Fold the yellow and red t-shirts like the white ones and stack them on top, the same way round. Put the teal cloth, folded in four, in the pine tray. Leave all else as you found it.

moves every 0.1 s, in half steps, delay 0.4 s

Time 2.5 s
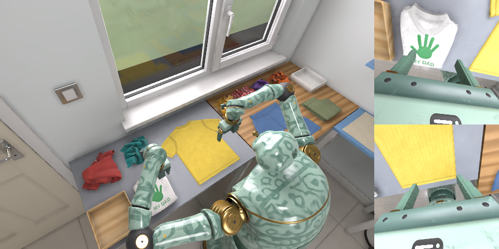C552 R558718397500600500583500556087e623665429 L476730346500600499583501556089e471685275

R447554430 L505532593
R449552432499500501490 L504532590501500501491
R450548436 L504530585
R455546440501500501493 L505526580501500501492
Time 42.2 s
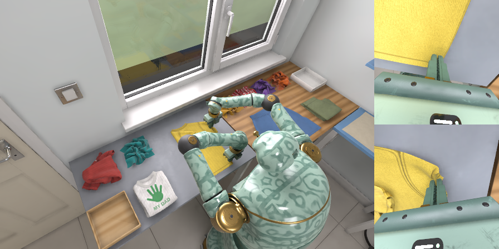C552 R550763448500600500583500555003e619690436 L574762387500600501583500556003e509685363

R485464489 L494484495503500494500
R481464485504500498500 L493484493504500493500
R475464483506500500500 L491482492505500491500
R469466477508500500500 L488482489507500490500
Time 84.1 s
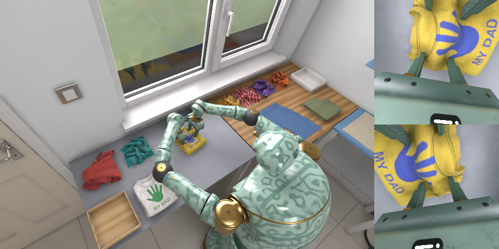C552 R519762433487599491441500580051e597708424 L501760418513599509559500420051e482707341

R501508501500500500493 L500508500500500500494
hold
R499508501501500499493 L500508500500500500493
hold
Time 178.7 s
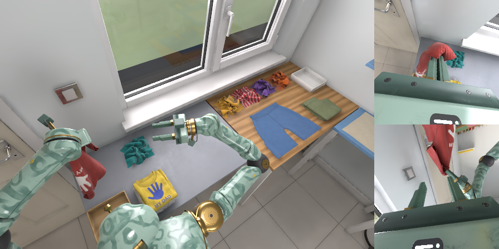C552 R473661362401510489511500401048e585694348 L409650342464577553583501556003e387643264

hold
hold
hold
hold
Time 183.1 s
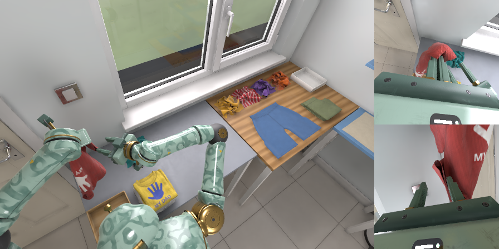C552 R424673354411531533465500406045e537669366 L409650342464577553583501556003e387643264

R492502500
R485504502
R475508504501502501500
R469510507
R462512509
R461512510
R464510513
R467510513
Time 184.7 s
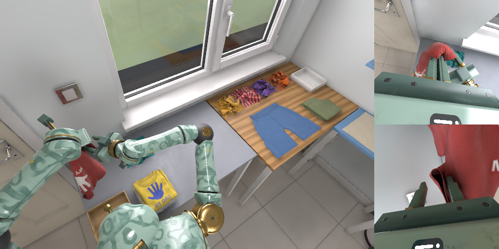C552 R408678359411531534465500406045e523671368 L409650342464577553583501556003e387643264

hold
hold
hold
hold
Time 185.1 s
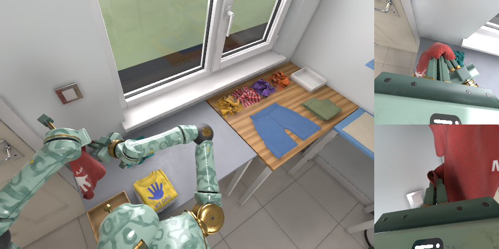C552 R408678359411531534465500406003e523671368 L409650342464577553583501556003e387643264

hold
hold
hold
hold
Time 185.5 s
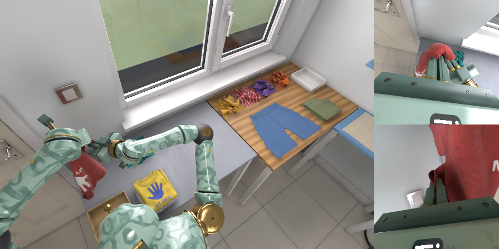C552 R408678359411531534465500406003e523671368 L409650342464577553583501556003e387643264

hold
R506492500499502499500 L498496496
R513486501497504497500e507478490 L496492496501500501500
R518478501498508496500e509470487 L494488495
R521476503497510494500 L493488493504500501500
R524470503495510493500 L491486492504500501500
R527466503497512492500 L488484492503500503500
R528462501497514492500 L488480492504500504500
R528460501495516490500 L487480491506500503500
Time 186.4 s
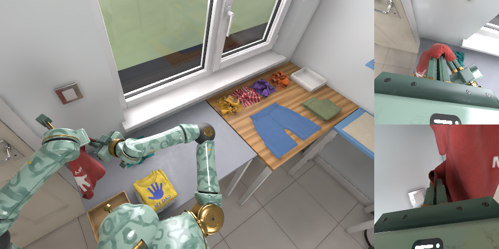C552 R410676359413533536462500408003e524668366 L408649341463576553583501556003e387643264

R528458501495516490500 L485480489506500503500
R530454500495516490500 L485478489506500503500
R530452500494516492500 L485478489504500504500
R528450499494518492500 L485478489504498504500e493500496
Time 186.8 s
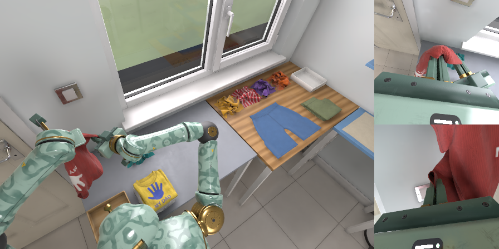C552 R416669360418538542454499411003e527662363 L406646340462574556583501556003e386642262

R525448499495518493500 L485478489506498503500
R524448497497518494500 L485478489506500503500
R522450496497518497500e488476478 L487480491504500504500
R521450498497518497500e482484484 L485480492504500504500
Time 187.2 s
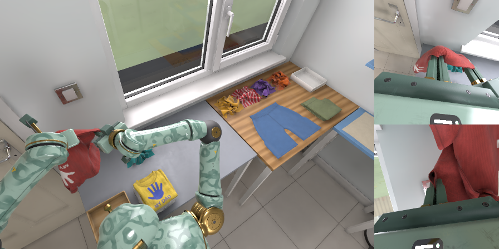C552 R422660361426545549444499417003e528654358 L403642338461571558583500556003e384642260

R520454499497516497500e479484484 L487482494504500504500
R518456498497514497500e484482482 L487482491506498503500
R515460495499514499500e482484484 L490484491
R514464496499512499500e486484482 L488486492503498503500
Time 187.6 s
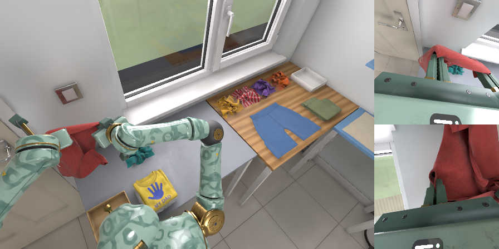C552 R426649361434549557434500425003e527646352 L400638336459568561583500556003e383642258

R510470498499510499500 L488488495
R510476498499508499500 L491490495503498503500
R507486498 L494494495
hold
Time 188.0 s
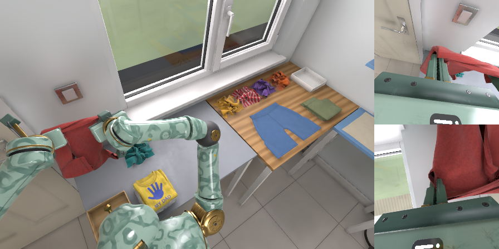C552 R430640360442552562427500432003e523643349 L398635335458566563583500556003e382642257

L494498497500498500500
hold
hold
hold
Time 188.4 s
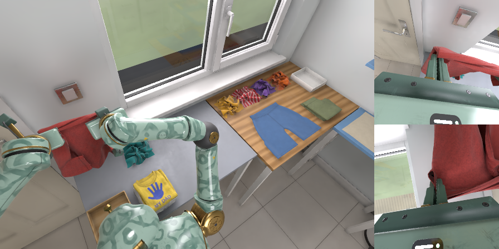C552 R431636360446553565423500436003e521640345 L397633334457564564583500556003e382642256

R499488499502502504500 L496494499
R490476496503502506500 L497488500
R483464490505502507500e477492487 L497482500
R478460488507502507500e470496489 L497478500
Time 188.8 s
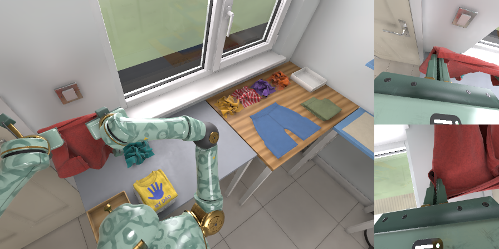C552 R431636360446553565423500436003e521640345 L397633334458564564583500555003e382642256

R478462488507500507500e471494487 L499480501
R481470491506500505500 L500484500500498500500
R491480495
L501496499
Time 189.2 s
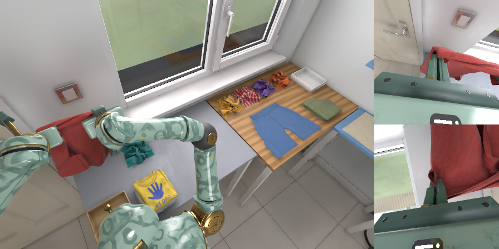C552 R429631359445551566423500436003e518639343 L397631335457564564583500556003e383641257

R501498499
hold
hold
B500499500
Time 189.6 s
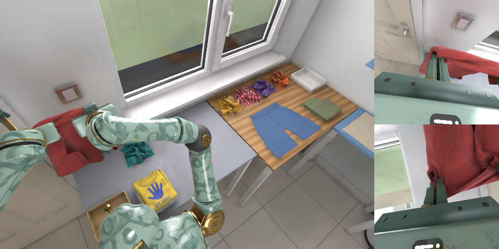C552 R425625357444547568423500437003e514637340 L396628335457564563582500557003e385640257

B500494500
B499487500
B498479500
B498473500
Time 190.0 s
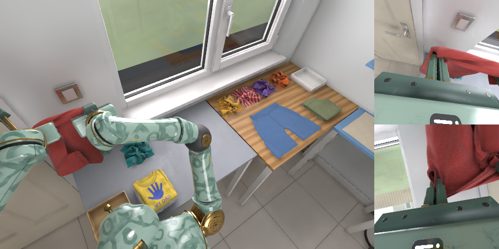C552 R425625357444547568423500437003e514637340 L396628335457564563582500557003e385640258

B497466500
B497460500
B496454500
B496449500
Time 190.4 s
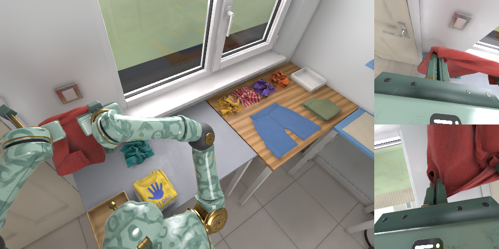C552 R429625359444547568423500437003e518637343 L400628337457564563583500556003e390640260

B495444501
B495441501
B495438500
B495436500
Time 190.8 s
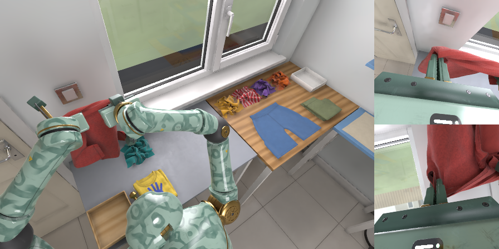C552 R444625367444547568423500437003e532637350 L415628345457564563583500556003e404640268

B495434500
B495433500
B494433500
B494433500
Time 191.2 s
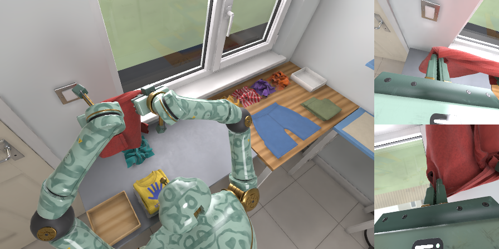C552 R465625379444547568423500437003e554637362 L436628357457564563582500557003e425640280

B495436500
B495438500
B495440500
B495444500
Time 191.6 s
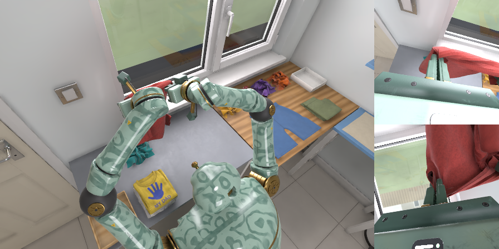C552 R489626393444547568423500437003e578637376 L460628371457564563582500557003e450640293

B496450500
B497455500
B497460500
B497466500
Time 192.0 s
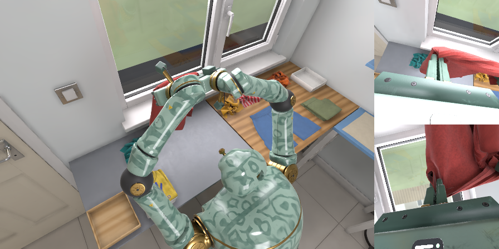C552 R513626405444547568423500437003e601637389 L484628383457564563582500557003e473640306

B498473500
B498480500
B499487500
hold
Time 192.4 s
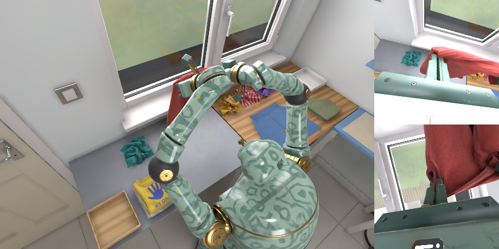C552 R530626415444547568423499437003e618637398 L501628393457564563582500557003e490640315

hold
hold
hold
hold
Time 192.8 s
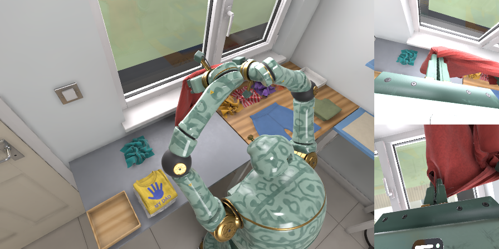C552 R538625419444547568423499436003e626637403 L509628397457564563582500557003e498640320

hold
hold
hold
hold
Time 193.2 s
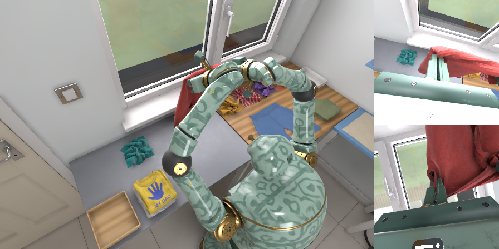C552 R538625419444547568423500437003e626637403 L509628397457564563582500557003e498640320

hold
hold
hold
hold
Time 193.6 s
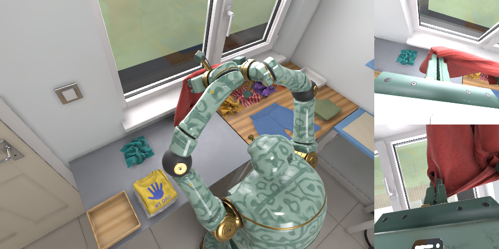C552 R538625419444547568423500437003e626637403 L509628397457564563582500557003e498640320

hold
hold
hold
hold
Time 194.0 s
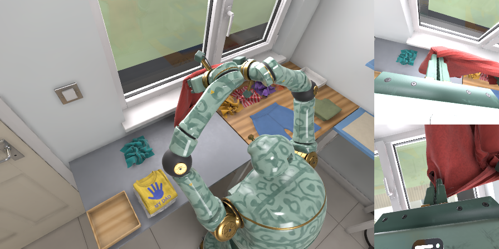C552 R538625419444547568423500437003e626637403 L509628397457564563582500557003e498640320

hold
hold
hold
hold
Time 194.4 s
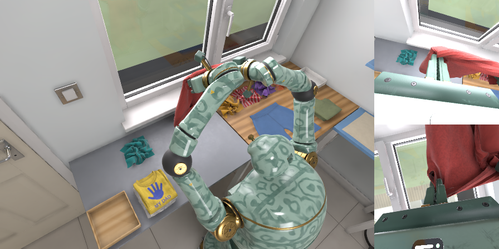C552 R538625419444547568423500437003e626637403 L509628397457564563582500557003e498640320

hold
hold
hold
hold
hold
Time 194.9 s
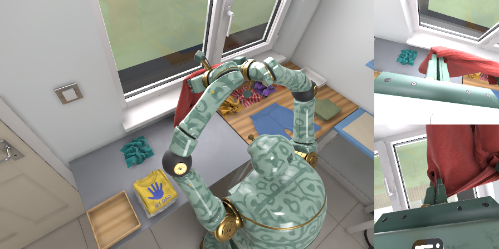C552 R538625419444547568423500437003e626637403 L509628397457564563582500557003e498640320

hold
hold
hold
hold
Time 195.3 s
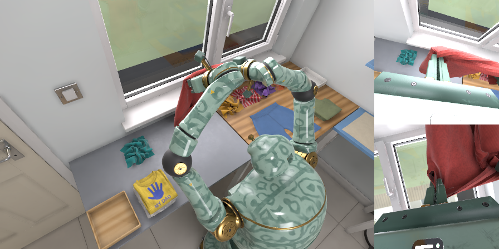C552 R538625419444547568423500437003e626637403 L509628397457564563582500557003e498640320

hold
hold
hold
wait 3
L501498499500500500527
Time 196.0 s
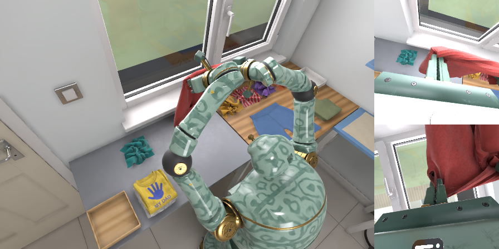C552 R538625419444547568423500437003e626637403 L509628397457564563582500557003e498640320

hold
hold
hold
L501500499500500500510
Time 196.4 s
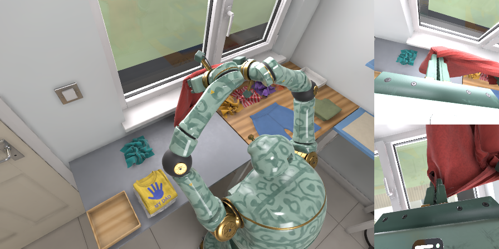C552 R538625419444547568423500437003e626637403 L509628397457564563582500557003e498640320

hold
hold
L501490490
L503478476500500500503
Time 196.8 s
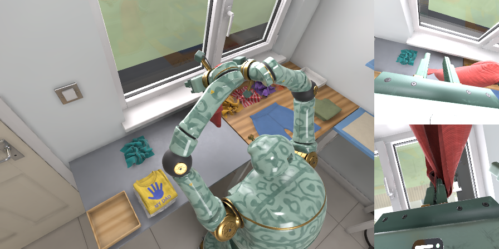C552 R538625419444547568423499437003e626637403 L509628397457565563582500557030e498640320

L507468463
L506464454
L506470454
L505482456501502501500
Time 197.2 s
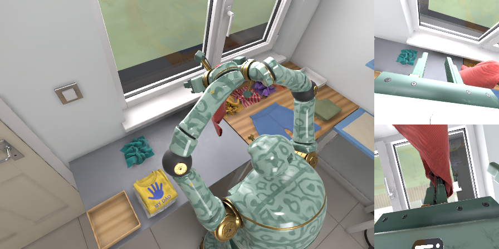C552 R538625419444547568423499437003e626637403 L509627397457565563582500557040e498640319

L508500459504506501500
L507516460506510503503
L509532460506514503500
L509548460506514503500
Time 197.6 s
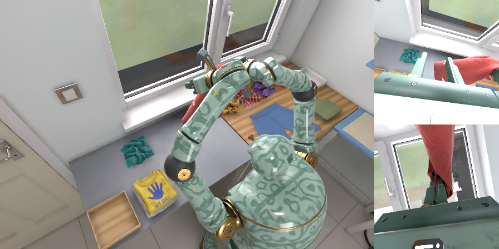C552 R538625419444547568423499437003e626637403 L510621388457564563582500557043e500636314

L510564463506514503500e442540472
L510576466503516503500e441548476
L510582471504516501500e445552477
L509584476506516503500e447556479
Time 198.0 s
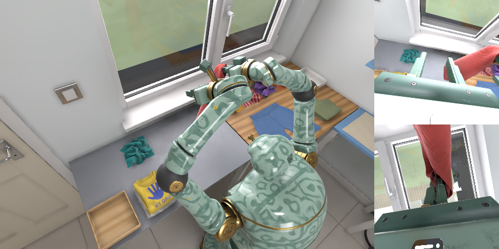C552 R538625419444547568423499437003e626637403 L512624380460561568586499551046e493638306

L508582483506516503500e451558485
L507576490504516501500
L506572497504516501500
L507566501504518501500
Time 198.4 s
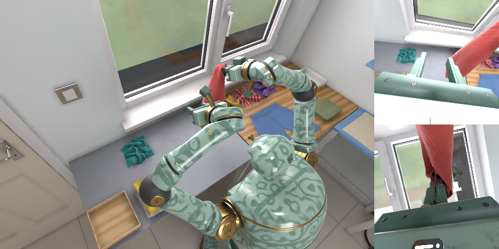C552 R538625419444547568423499437003e626637403 L514639373466556575591500541046e481648299

L509560502504518501500
L509556502503518500500
L510552504501518501500
L510548507501516501500
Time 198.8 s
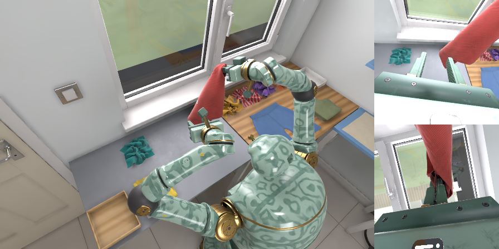C552 R538625419444547568423499437003e626637403 L515655371474552581595500531046e472660296

L510544507503514500500e485548508
L509540505503512500500
L509534505503510500500
L507526504503508500500
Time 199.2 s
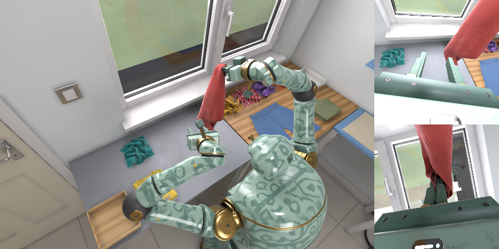C552 R538625419444547568423500437003e626637403 L516667372484549585598500518046e466671296

L506516503
hold
hold
hold
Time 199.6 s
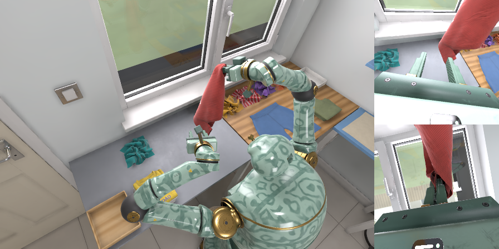C552 R538625419444547568423500437003e626637403 L518676373492548588600500510046e464680296

hold
hold
hold
hold
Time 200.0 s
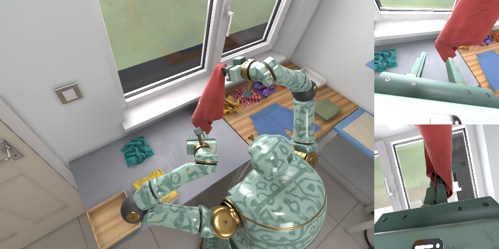C552 R538625419444547568423500437003e626637403 L519678374493547588600500508046e463682296

hold
hold
hold
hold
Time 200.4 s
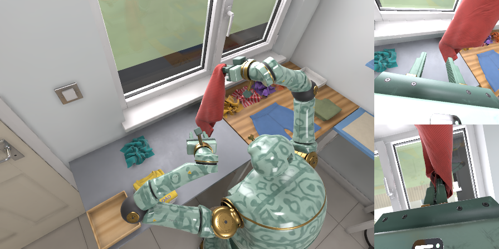C552 R538625419444547568423500437003e626637403 L519678374493547588600500508046e463682296

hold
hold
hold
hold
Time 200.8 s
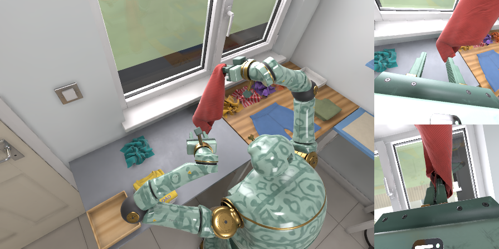C552 R538625419444547568423500437003e626637403 L519678374493547588600500508046e463682296

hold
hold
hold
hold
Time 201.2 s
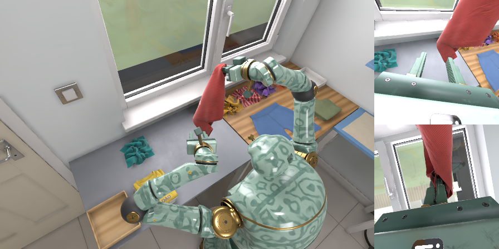C552 R538625419444547568423500437003e626637403 L519678374493547588600500508046e463682296

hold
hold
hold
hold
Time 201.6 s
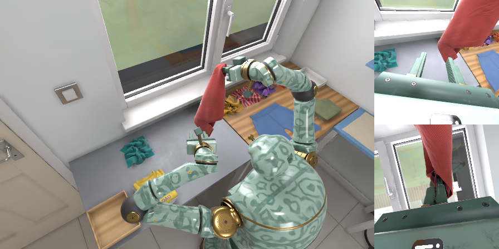C552 R538625419444547568423500437003e626637403 L519678374493547588600500508046e463682296

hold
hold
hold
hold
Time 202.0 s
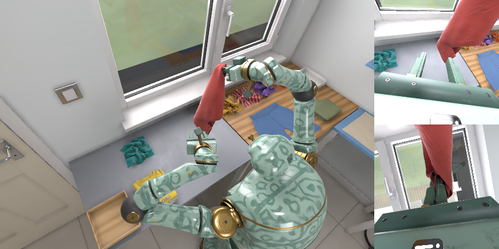C552 R538625419444547568423500437003e626637403 L519678374493547588600500508046e463682296

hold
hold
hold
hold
